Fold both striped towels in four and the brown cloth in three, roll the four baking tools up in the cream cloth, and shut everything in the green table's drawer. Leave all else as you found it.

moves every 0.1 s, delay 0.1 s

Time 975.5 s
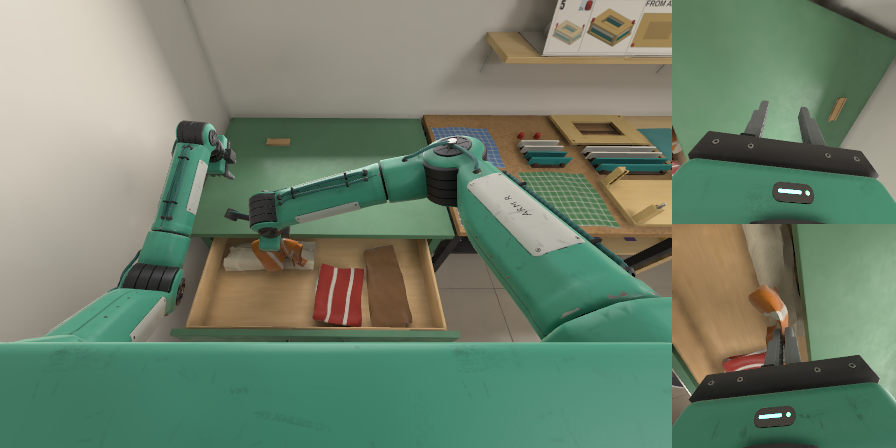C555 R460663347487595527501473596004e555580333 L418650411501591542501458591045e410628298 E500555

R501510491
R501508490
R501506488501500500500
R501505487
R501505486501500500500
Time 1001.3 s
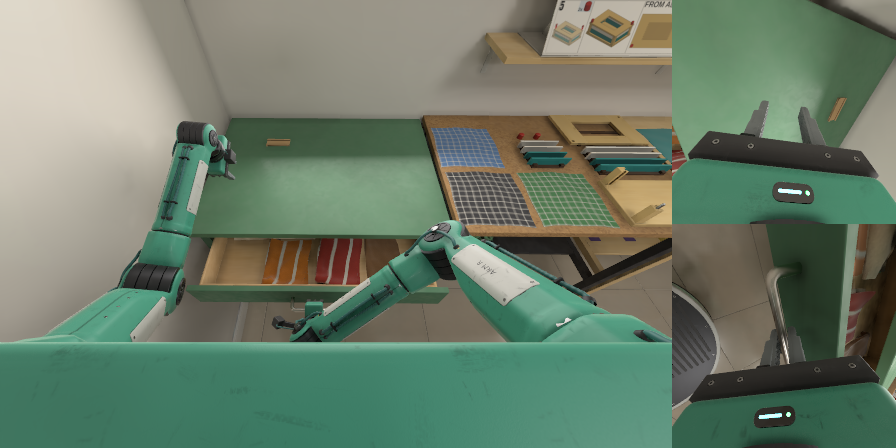C555 R489705313501580560501440580012e563618315 L418651411501591542501458591045e410628298 E500555

R501499517506500500500
R501499517506500500500
R501498517505500500500
R501498517505500500500e502501500
R502498517506500500500e506506496
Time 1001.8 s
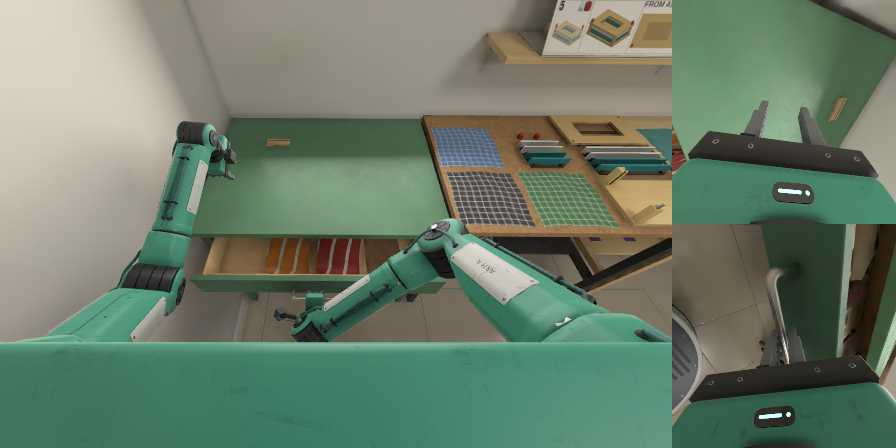C555 R489705322501574567501433574012e562617315 L418651411501591542501458591045e410628298 E500555

R502498516506500500500e504505496
R502498516506500500500
R502499517506500500500
R502499517506500499500
R502499517505500499500
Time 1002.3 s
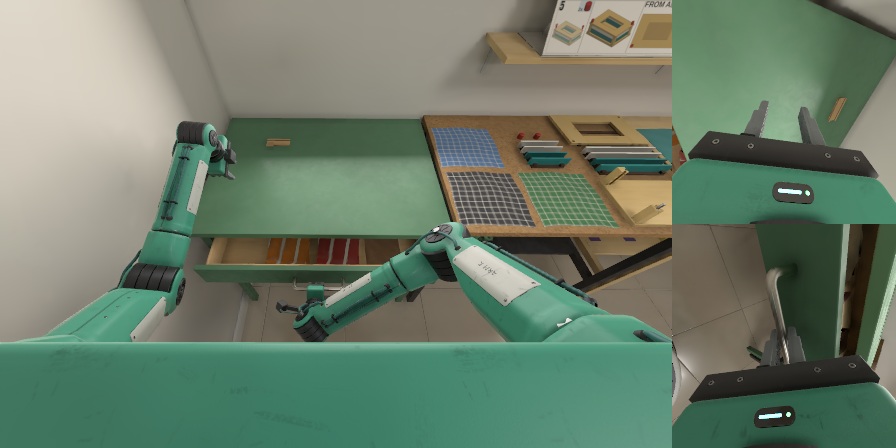C555 R489704331501567574501426567012e564618314 L418651411501591542501458591045e410628298 E500555

R502499517505500500500
R502498516506500500500
R502498516506500500500e500503498
R502498517506500500500e504507495
R502498517506500500500e502506496
